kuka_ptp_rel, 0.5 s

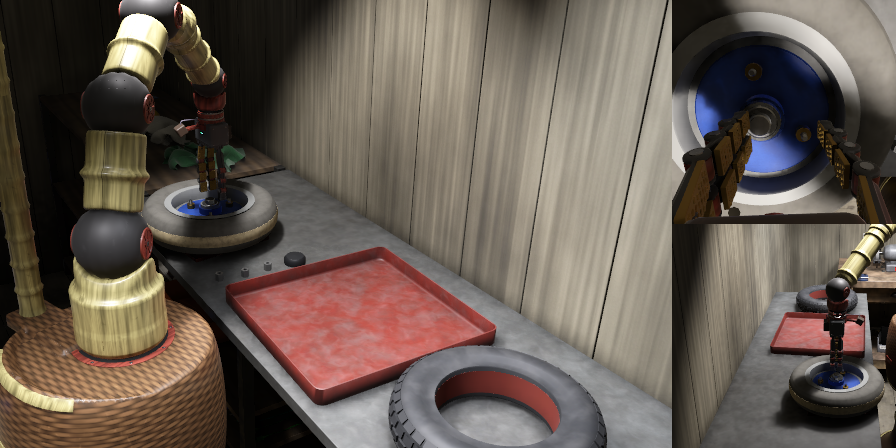R joints -32 21 26 78 -1 55 49, 570 338 146, -1 -1 -100, -29 -96 2, 67. Torso joints 250. Base. Camera -600 -960 849, 72 55 -42, 62 -78 3

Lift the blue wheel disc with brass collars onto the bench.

PTP_REL {A1 -1.30, A2 2.53, A3 -0.29, A4 -2.28, A5 0.32, A6 -0.24, A7 3.21}
